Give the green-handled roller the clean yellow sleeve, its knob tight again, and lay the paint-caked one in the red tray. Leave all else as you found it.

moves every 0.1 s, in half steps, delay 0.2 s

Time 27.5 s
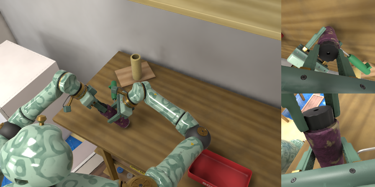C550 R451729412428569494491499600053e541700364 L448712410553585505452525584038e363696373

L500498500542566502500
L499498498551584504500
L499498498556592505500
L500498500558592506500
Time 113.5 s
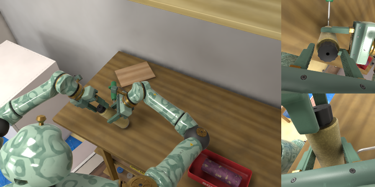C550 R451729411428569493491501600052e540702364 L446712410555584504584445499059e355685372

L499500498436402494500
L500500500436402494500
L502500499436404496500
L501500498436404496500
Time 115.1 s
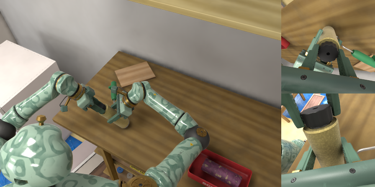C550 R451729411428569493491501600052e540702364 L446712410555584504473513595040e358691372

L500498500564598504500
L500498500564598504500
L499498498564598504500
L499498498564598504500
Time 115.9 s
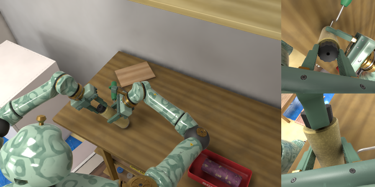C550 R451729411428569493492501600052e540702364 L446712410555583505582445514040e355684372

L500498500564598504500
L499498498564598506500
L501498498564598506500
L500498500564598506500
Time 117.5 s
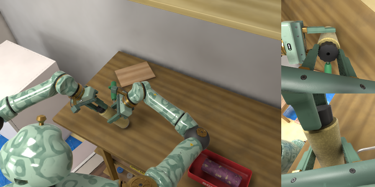C550 R451729411428569493491501600052e540702364 L446712410555583504419553524040e354676372

hold
L500498500487478500519
L500498500472454498500
L499498498455430496500
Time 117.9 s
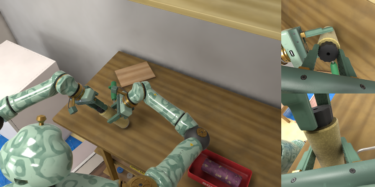C550 R451729411428569493491501600052e540702364 L446712410555584504421550535040e354676372

L499500498443412496500
L502500499438404495500
L502500499436402494500
L499500498436402494500e501516502
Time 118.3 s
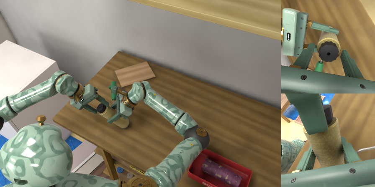C550 R451729411428569493491501600052e540702364 L446712410555584504419554477059e354676372

L498500499436402496500
L500498500436402496500
L502498499436402496500
L502500499438402495500
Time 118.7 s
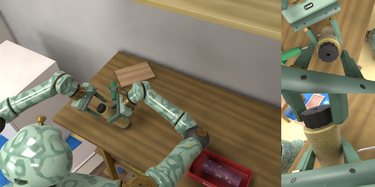C550 R451729411428569493491501600052e540702364 L446712410555584504466527410059e354679372

L499500498436402494500
L499500498436402494500
L500498500436402496500
L502498499436402496500
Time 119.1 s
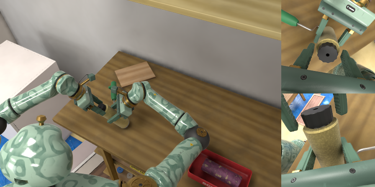C550 R451729411428569493491501600052e540702364 L447712410555584504529486406059e355681372

L499500498436402496500
L499500498436402496500
L500498500436402496500e504520501
L502500499436402496500
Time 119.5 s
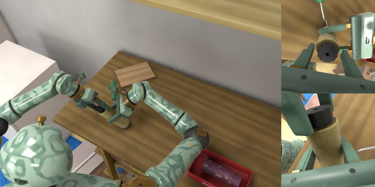C550 R451729411428569493491501600052e540702364 L446712410555584504580450466059e355683372

L501500498436402496500
L499498498438404495500
L499500498438402495500
L500500500436402494500
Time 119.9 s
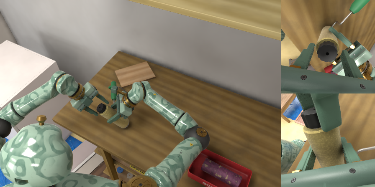C550 R451729411428569493491501600052e540702364 L446712410555584504565455561059e356687373

L502500499436402494500
L500500500436402496500
L499498498441410496500
L501498498462444497500
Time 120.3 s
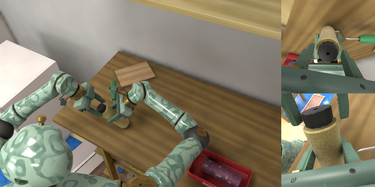C550 R451729411428569493491501600052e540702364 L446712410555583504500495600059e357690373

hold
L500500500
hold
L499500498502504501460
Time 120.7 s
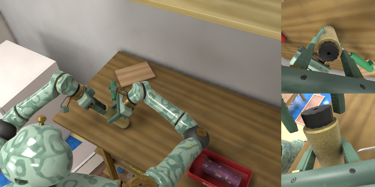C550 R451729411428569493491501600052e540702364 L446712410555584504458523588059e358692373

L499500498515520500460
L498500501530542502460
L498500501545568504490
L498500501557586504490
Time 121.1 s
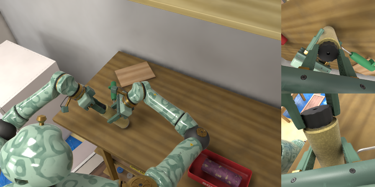C550 R451729411428569493491501600052e540702364 L446712410555583504464519591040e358692372

L499498498564594504490
L499498498566598506500
L500498500566598506500
L500498500564598506500
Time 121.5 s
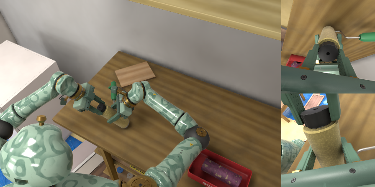C550 R451730411429570493491501600052e540702364 L446713410555583504523480595040e356689372

L500498500564598506500
L500498500564598504500
L499498498564596504500
L499498498564596506500
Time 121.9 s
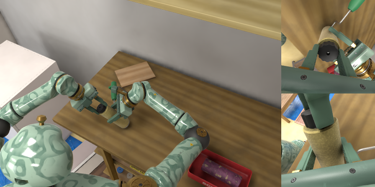C550 R451729412428569493492501600052e540702364 L446712410555583505577447536040e355685372

L499498498564598506500
L500498500564598506500
L500498500564598506500
L499498498564598506500
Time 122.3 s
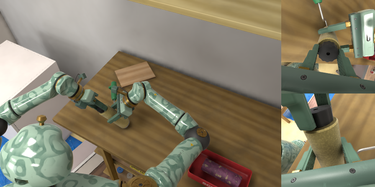C550 R451729411428569493492501600052e540702364 L446713410555583505574454450040e354682372

L499498498564598506500
L499498498564598506500
L499498498564598506500
L499498498564596506500
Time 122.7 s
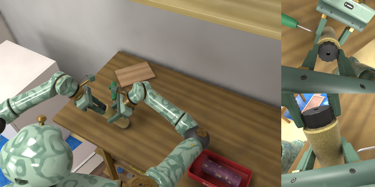C550 R451729411428569493491501600052e540702364 L446713410556583505525489404040e354680372

L500498500565598508500
L500498500565598508500
L499500498564596506500
L499500498566596506500
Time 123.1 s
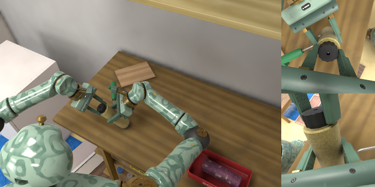C550 R451729411428569493491501600052e540702364 L446713410556583504454535418040e354678372

L500500500566598506500
L500498500562590507500
L500498500539556505500
hold
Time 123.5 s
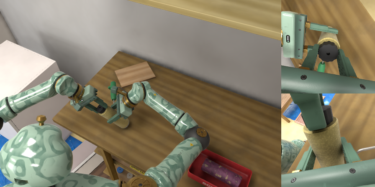C550 R451729411428569493491501600052e540702364 L446713410556583504417555505040e353677372

hold
hold
L500500500487478500519
L500500500472454498500
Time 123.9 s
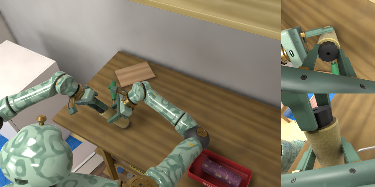C550 R451729411428569493491501600052e540702364 L446713410555583504421551534040e354676372

L500498500455432496500
L499498498443414496500
L499500498438404495500e500512500
L500500500436402496500
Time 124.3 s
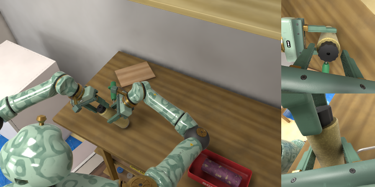C550 R451729411428569493491501600052e540702364 L446713410555583504417555507059e354676372

L500500500436402494500
L502498499436402494500
L500498500436402496500
L499500498436404496500
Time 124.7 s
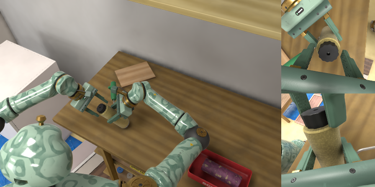C550 R451729411428569493491501600052e540702364 L446713410555583504450537422059e354679372

L499500498438404493500
L500498500438402493500
L501498498436402496500
L501500498436404496500
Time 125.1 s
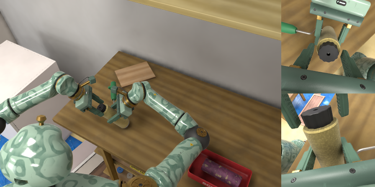C550 R451729411428569493491501600052e540702364 L446713410555583504511498401059e354680372

L500500500436404494500
L500500500436402494500
L499498498436402496500e504518501
L501498498436402496500
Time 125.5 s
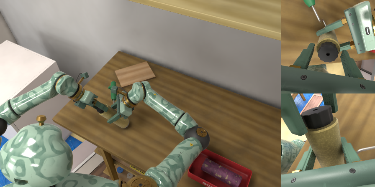C550 R451729411428569493491501600052e540702364 L446713410555583504575452455059e354682372

L502500499436402494500
L500500500436404494500
L499500498436404496500
L501498498436404496500
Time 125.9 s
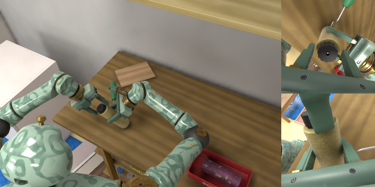C550 R451729411428569493491501600052e540702364 L446713410555583505575448541059e355686372

L501498498436402494500
L500500500436402494500
L500500500436404496500
L499500498441410496500
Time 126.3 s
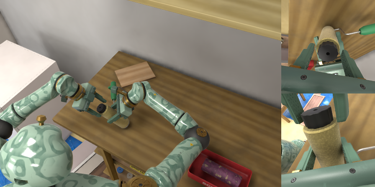C550 R451729411428569493491501600052e540702364 L446713410555583505519482597059e356689372

L501500498463444496500
L502498499487480498500
hold
hold
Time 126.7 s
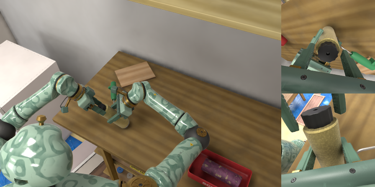C550 R451729411428569493491501600052e540702364 L446713410555583505460521589059e358692372

L499500498513520502460
L499500498528542502460
L499498498543564504460
L500498500554582505490
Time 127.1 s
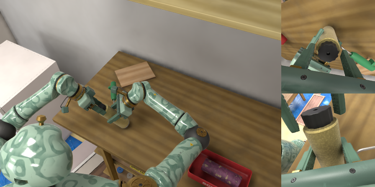C550 R451729411428569493491501600052e540702364 L446713410555583505464519591044e358692372

L500498500560590505490
L499498498560592505490
L499498498560592505500
L500498500560590505500
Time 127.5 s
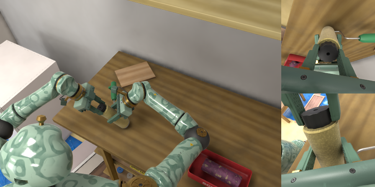C550 R451729411428569493491501600052e540702364 L446713410555583505520481596040e356689372

L499498498560590505500
L500498500560592505500
L500498500560592505500
L499498498560590505500
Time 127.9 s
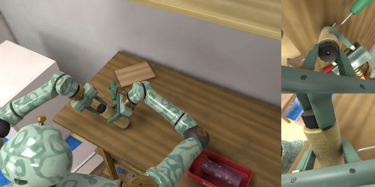C550 R451729411428569493492501600052e540702364 L446713410555583505573449545040e355686372

L499500498560590505500
L498500499560590507500
L498498501560590507500
L500498500558588506500
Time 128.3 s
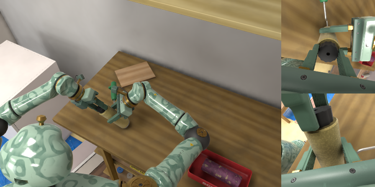C550 R451729411428569493492501600052e540702364 L446713410556583505579449465040e354683372

L500498500548574507500
L500498500539558505500
L500500500535550504500
L498500501532548503500
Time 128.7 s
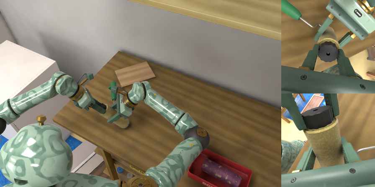C550 R451729411428569493492501600052e540702364 L446713410556583504538479410040e354680372

L500500500532548503500
L500498500532546503500
R499498498500500500500 L499498498489484499500
hold
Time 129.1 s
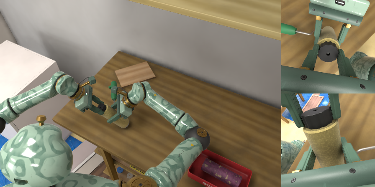C550 R451729412428569494493501600052e540702363 L446713410555583504508499400040e354679372

hold
L500498500
hold
L500498500498496501519
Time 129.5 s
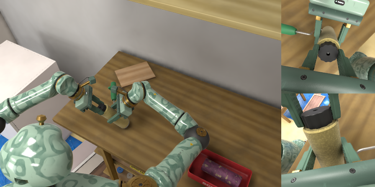C550 R451729411428569492491502600052e540702364 L446713410556583504509498400040e354680372

hold
hold
L501500498
L498496499
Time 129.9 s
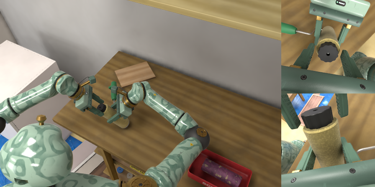C550 R451730412428570494493501600052e540702364 L446713410555583504510498401059e354679372

L491486498
L480472497
L468456497
L452448501
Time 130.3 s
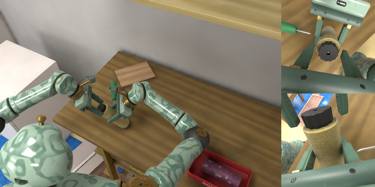C550 R451730412428569494493501600052e540702364 L446712410555583504511497401059e353679372

R502492499 L440452507
R502480499 L429458514
R502464499500502500500 L423464520
R510458497491510496500 L419468522
